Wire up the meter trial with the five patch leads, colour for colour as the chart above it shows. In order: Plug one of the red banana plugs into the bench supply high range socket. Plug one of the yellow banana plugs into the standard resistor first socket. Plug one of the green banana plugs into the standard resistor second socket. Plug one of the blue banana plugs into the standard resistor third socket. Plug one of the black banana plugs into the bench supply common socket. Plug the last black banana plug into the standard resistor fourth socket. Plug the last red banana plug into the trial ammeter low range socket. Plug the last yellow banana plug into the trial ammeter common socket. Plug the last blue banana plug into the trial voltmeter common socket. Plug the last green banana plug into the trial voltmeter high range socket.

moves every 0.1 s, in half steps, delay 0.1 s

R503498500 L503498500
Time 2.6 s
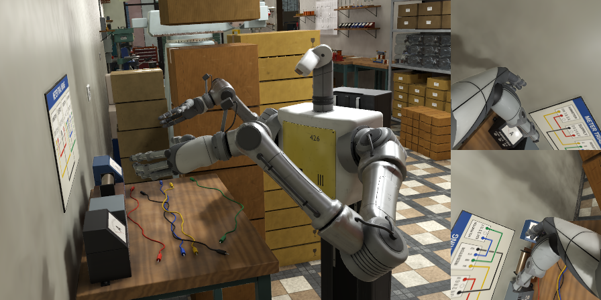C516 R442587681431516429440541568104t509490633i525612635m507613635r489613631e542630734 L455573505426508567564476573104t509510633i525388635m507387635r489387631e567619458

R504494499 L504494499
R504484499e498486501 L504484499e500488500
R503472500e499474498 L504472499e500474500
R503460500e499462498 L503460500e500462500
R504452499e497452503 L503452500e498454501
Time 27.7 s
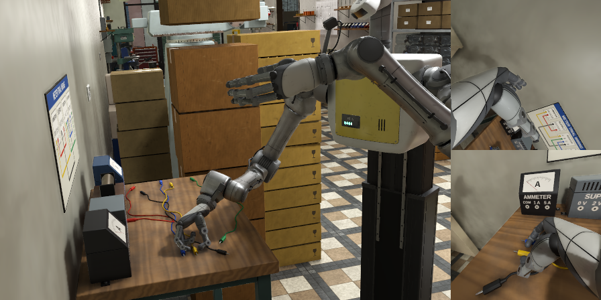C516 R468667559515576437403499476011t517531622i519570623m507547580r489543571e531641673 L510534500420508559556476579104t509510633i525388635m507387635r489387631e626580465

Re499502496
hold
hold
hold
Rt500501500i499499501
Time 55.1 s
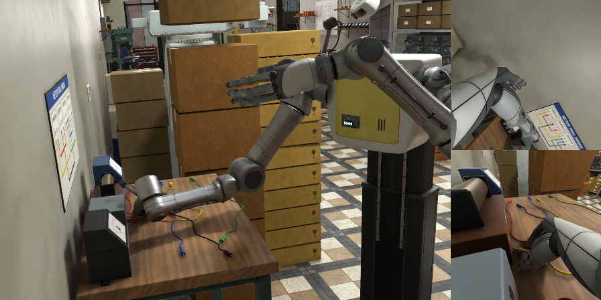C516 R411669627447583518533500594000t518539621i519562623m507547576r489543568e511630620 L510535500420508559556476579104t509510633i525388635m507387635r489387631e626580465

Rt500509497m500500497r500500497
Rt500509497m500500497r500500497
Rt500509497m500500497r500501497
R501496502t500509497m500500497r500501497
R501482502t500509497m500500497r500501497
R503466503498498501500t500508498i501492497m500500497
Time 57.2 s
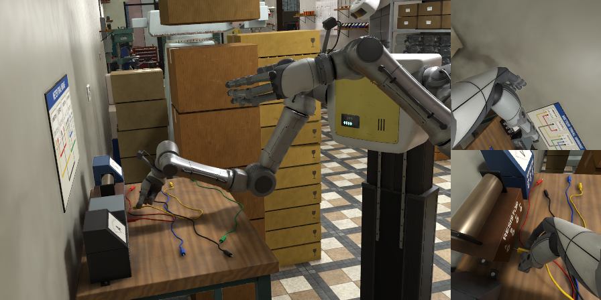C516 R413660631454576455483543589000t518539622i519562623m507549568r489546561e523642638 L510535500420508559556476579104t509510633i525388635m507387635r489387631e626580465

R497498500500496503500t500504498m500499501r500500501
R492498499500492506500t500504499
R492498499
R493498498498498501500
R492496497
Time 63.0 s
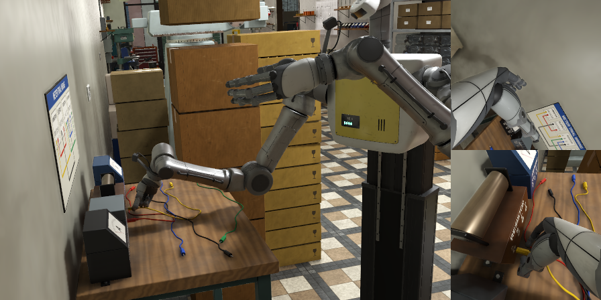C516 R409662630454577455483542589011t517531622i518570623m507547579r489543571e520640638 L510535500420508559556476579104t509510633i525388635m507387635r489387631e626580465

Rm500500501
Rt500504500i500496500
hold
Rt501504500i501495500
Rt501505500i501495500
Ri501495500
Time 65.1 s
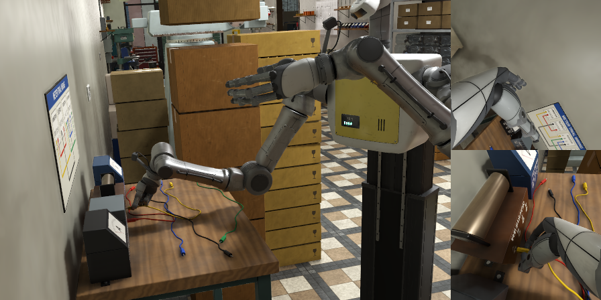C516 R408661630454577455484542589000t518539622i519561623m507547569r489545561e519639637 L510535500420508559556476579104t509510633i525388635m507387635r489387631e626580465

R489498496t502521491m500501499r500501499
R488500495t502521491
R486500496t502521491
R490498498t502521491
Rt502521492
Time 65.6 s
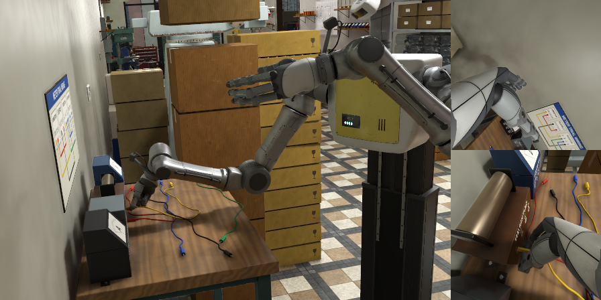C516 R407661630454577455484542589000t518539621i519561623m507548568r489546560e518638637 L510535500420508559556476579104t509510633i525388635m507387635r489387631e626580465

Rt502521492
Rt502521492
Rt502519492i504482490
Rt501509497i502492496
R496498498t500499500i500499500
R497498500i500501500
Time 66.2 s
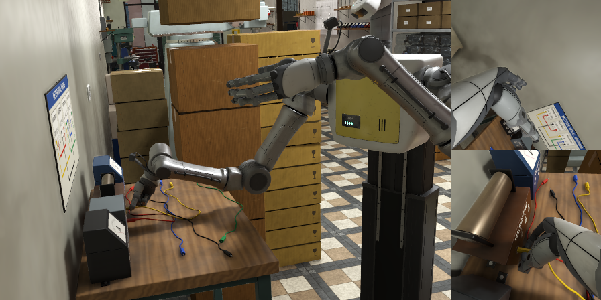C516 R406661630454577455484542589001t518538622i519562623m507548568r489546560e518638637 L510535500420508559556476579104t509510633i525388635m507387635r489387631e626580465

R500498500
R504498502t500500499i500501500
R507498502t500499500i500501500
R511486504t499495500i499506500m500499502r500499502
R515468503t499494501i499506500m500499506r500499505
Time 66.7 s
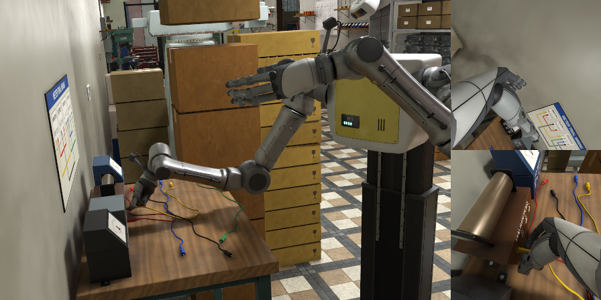C516 R407660630454577455483542589005t517535622i519565623m507548568r489546561e518639637 L510535500420508559556476579104t509510633i525388635m507387635r489387631e626580465

R533462498504492502500m500498508r500499506
R557464490508480503500t500499500i500502500m500499508r500499506
R577470479511472506500m500500506r500499505e557532523
R587476467511468509500m500501504r500499504e566534522
R592484460509470508500r500499503e570534516
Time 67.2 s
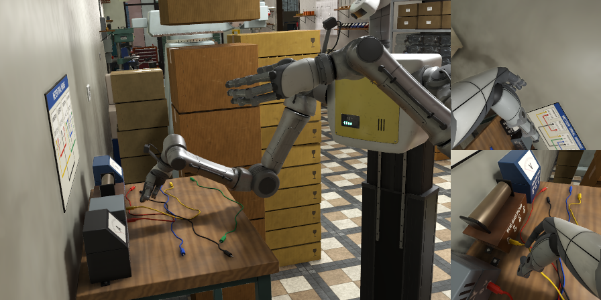C516 R423652626458578453465535587011t517531622i518570623m507547579r489544569e530645641 L510535500420508559556476579104t509510633i525388635m507387635r489387631e626580465

R593488454508472506500e566528533
R592492450508474506500e561522543
R590496448507476508500e556516552
R592500447507476508500e555514548
R590500446505476506500e552510539
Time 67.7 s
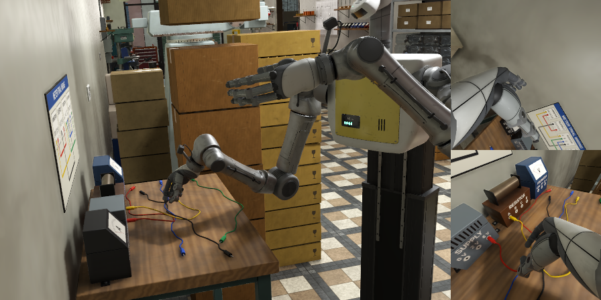C516 R448650613463579450444524579011t517531622i518570623m507547580r489543571e547651652 L510535500420508559556476579104t509510633i525388635m507387635r489387631e626580465

R589502444504476507500e545504546
R589504444504476507500e547504539
R589508444504474507500e551506522
R588508443504474507500e545502527
R588512443505474509500e542500530
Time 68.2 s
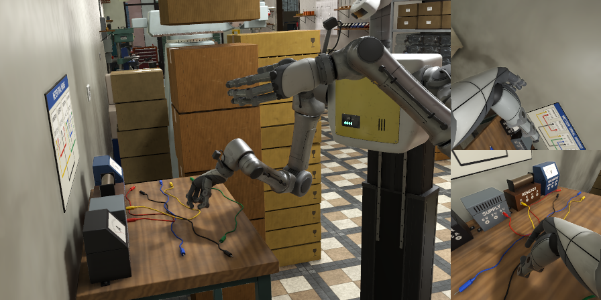C516 R472651598468579447427516566011t517531622i518570623m507547580r489543571e560652661 L510535500420508559556476579104t509510633i525388635m507387635r489387631e626580465

R585516442504472510500e544500526
R581520443502468511500e545498527
R572524446502466511500e537494534
R556530454502466514500e523490541
R534538466500468513500e508488546
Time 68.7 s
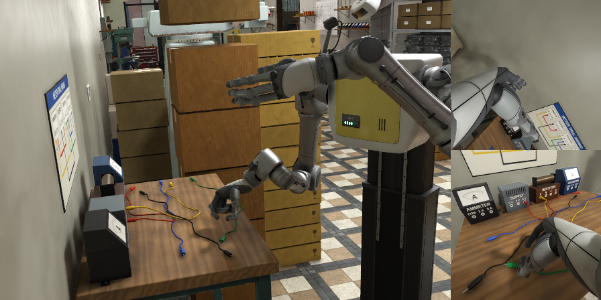C516 R492658582475577442409502541011t517531622i518570623m507547580r489543571e571651670 L510535500420508559556476579104t509510633i525388635m507387635r489387631e626580465

R518530481499478508500
R508514493
R503504500498496501500
hold
R501498502
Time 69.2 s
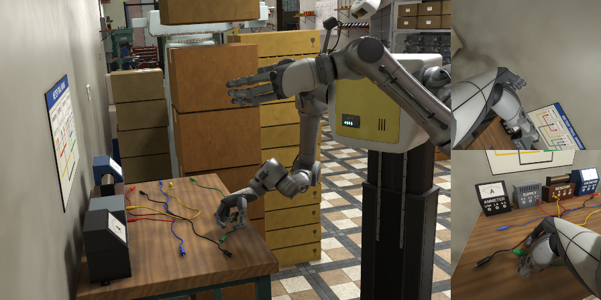C516 R494661580478576439406500535011t517531622i518570623m507547580r489543571e571650675 L510535500420508559556476579104t509510633i525388635m507387635r489387631e626580465

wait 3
R500500503
hold
hold
R484512487500504500500
R471524475502506499500
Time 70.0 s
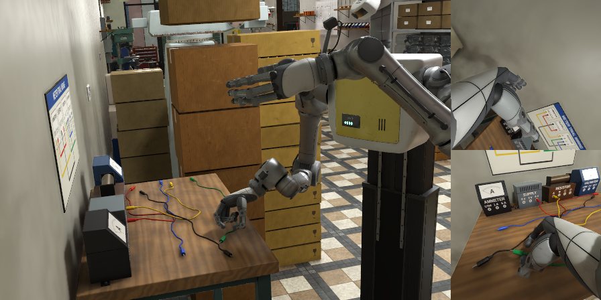C516 R492662579477576440407500536011t517531622i518570623m507547580r489543571e571650673 L510535500420508559556476579104t509510633i525388635m507387635r489387631e626580465

R475528477
R490526488e489502491
R499518498e496500501
R503510503e498500501
R501504502
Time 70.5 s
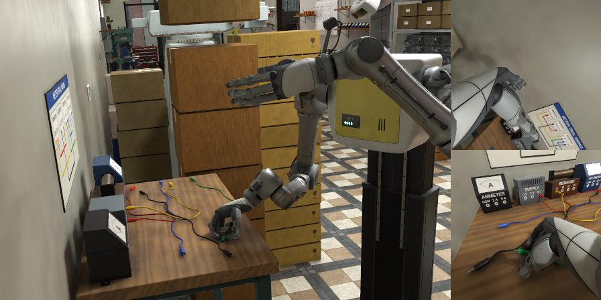C516 R489668576476577440407500537011t517532622i518570623m507547580r489543571e569651670 L510535500420508559556476579104t509510633i525388635m507387635r489387631e626580465

R501502502
hold
Rt500499501
hold
Rt500500501i500499500
Rt500504501i500496501
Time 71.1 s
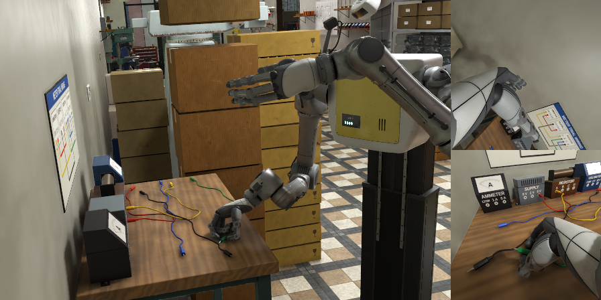C516 R489668576477577440407500537011t517532622i518570623m507547580r489543571e569651670 L510535500420508559556476579104t509510633i525388635m507387635r489387631e626580465

hold
Rt501504500i501495500
Rt501505500i501494500
Rt501505500
Ri500495500
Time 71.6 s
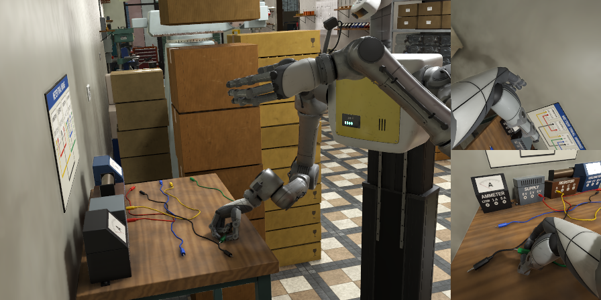C516 R489668576477577440407500537002t517537622i519564624m507547580r489543571e569651670 L510535500420508559556476579104t509510633i525388635m507387635r489387631e626580465

Rt500502499i500496498
Rt501507497i501492496m500500498r500500498
Rt501511496i502488494m500500496r500500497
Rt501512496r500500497
Rt501511497m500500497r500500497
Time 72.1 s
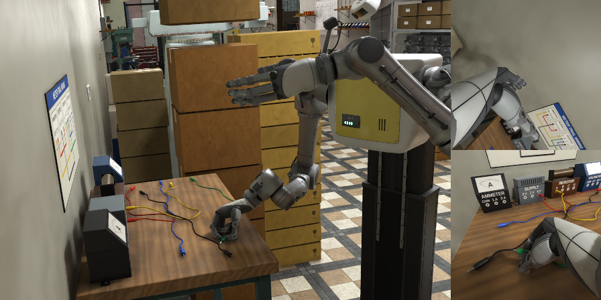C516 R489668576477577440407500537000t518538622i519561623m507547576r489543568e569651670 L510535500420508559556476579104t509510633i525388635m507387635r489387631e626580465

Rt501511497m500500497r500500497
Rt501511497m500500497r500500497
Rt501511497m500500497r500501497
R501498502t501511496m500500497r500501497
R501482502
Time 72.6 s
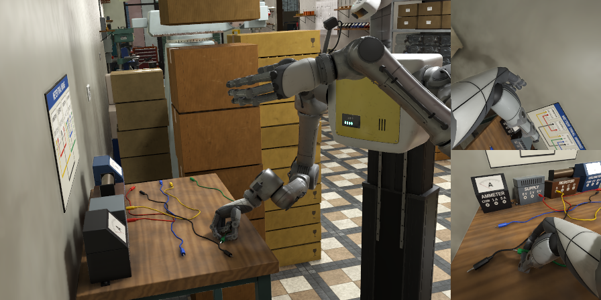C516 R489668576477577441407500537000t518539622i519562624m507547572r489544564e569651670 L510535500420508559556476579104t509510633i525388635m507387635r489387631e626580465

R498460501498502501500t501509497i502490496m500500497r500501497
R489440512496512495500t500506498i501494497
R480430525496524490500t500505499i501495498m500501498r500501499e481510453
R464434544495532488500t500505498i501494497r500501500e460506463
R449446557494534487500t500507498i501492497e451500474
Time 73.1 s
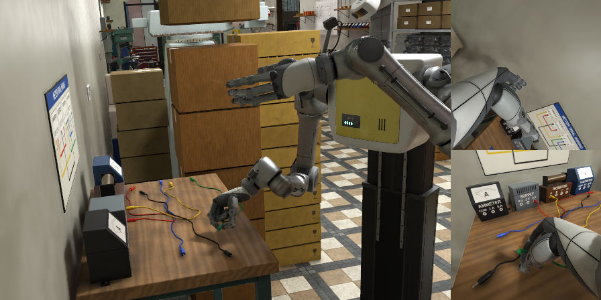C516 R485655580473577442412506548000t518538622i519562624m507548569r489545561e564653663 L510535500420508559556476579104t509510633i525388635m507387635r489387631e626580465

R437458568492532488500t501508497i502491496e455498481
R431466576494530490500t501509497i502490495r500501499e459496486
R428476578495528491500t501510496e458496491
R428482578493526492500t501511496i502489494e458494497
R428488578493526492500t501511496e457492500
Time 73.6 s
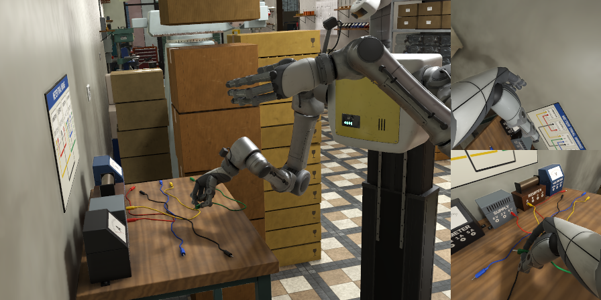C516 R464646601465576445431519570000t518539622i520561624m507548568r489547560e554652661 L510535500420508559556476579104t509510633i525388635m507387635r489387631e626580465

R426492577495526494500t501511496e456490501
R424496577495526494500t501511496e457490503
R424502577493524495500e457488503
R424506574493524495500e457488503
R424510574493526495500e456486498
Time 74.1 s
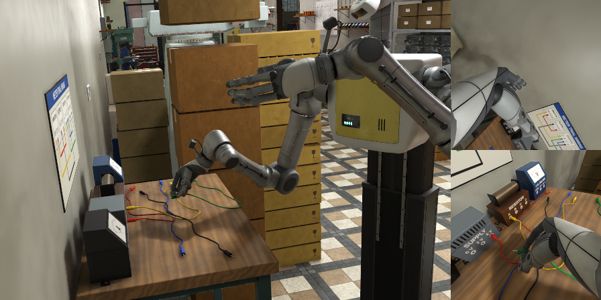C516 R443646621458575448450529582000t518539622i520561624m507548568r489547560e543649662 L510535500420508559556476579104t509510633i525388635m507387635r489387631e626580465

R421512571492528497500e454484495
R421518568490528495500e454484492
R422526562489530496500e451484487
R421534555489530496500e452482481
R422546541492526497500e453482477
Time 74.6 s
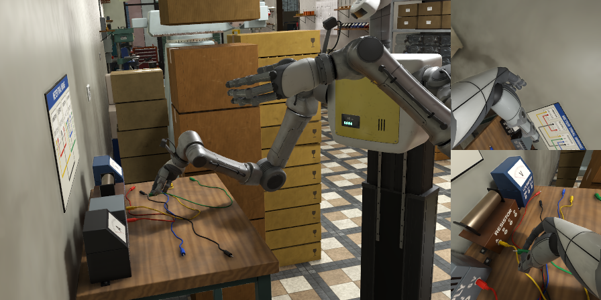C516 R423652637450572452472538588000t518539622i520561624m507548568r489547560e530644660 L510535500420508559556476579104t509510633i525388635m507387635r489387631e626580465

R431550528494522500500e458482476
R459534514496514501500
R488510505
Rt502509497i500491495m500501499
Rt502506498i500494497
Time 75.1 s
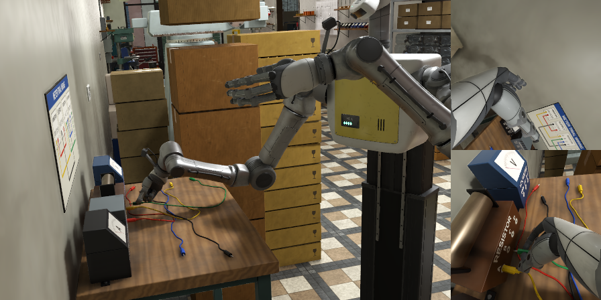C516 R410660642445571455483543589000t518539622i520561624m507548568r489547560e525642657 L509535500420508559556476579104t509510633i525388635m507387635r489387631e626580465

Rt502505499i500495498
Rt502505499m500499501r500499501
R502498499t502505499m500499502
Rt502505498
hold
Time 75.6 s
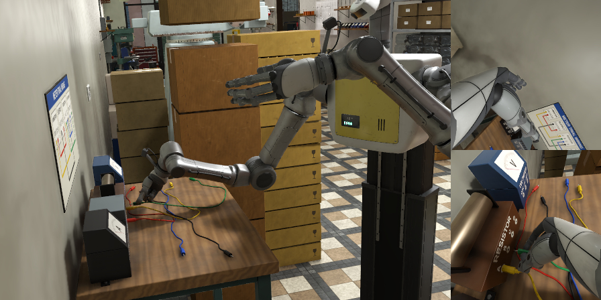C516 R410660641445571456483543589001t518538623i519562624m507548569r489546561e525642657 L509535500420508559556476579104t509510633i525388635m507387635r489387631e626580465

hold
R496498498
R490498498
R489496496
R492496497
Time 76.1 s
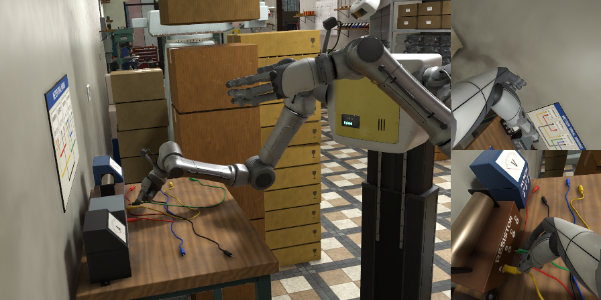C516 R409661641445571456484543589000t518538622i519562624m507548569r489546561e523641656 L510535500420508559556476579104t509510633i525388635m507387635r489387631e626580465

R493496498
R494496500
R494496500
R494498500
hold
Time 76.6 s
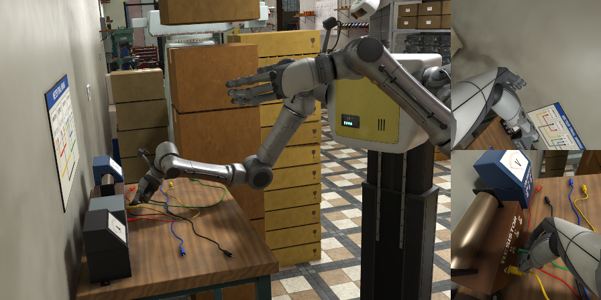C516 R407660640445571456483543589000t518538622i519562624m507548569r489546561e522640655 L510535500420508559556476579104t509510633i525388635m507387635r489387631e626580465

hold
Rt502505499r500500501
Rt502507498i501494497
Rt502505499i501495498
R500494500t502505499
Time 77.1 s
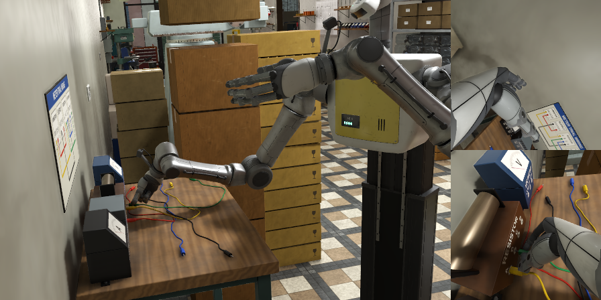C516 R406660640445571456483543589000t518539622i519561624m507548569r489546562e521640655 L510535500420508559556476579104t509510633i525388635m507387635r489387631e626580465

R500490500
R500490500t502505498
R497494500t502506498i501494497m500500499r500500499
R494496500t502505498i501495497
R495496497t502506498i501494497
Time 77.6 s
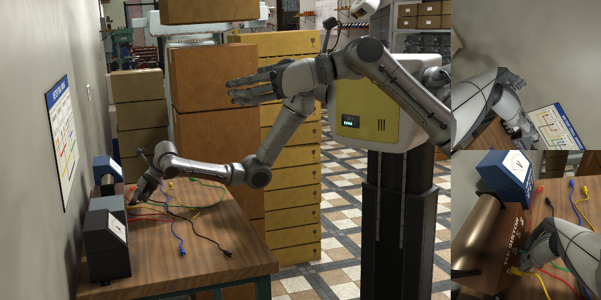C516 R406659640445571456483543589000t518539623i519561624m507548569r489546561e520640655 L510535500420508559556476579104t509510633i525388635m507387635r489387631e626580465

R497498497t502507497i501492496r500501499
Rt502508497
Rt502507497
Rt502505498i501495498
Rt501503499i500496499
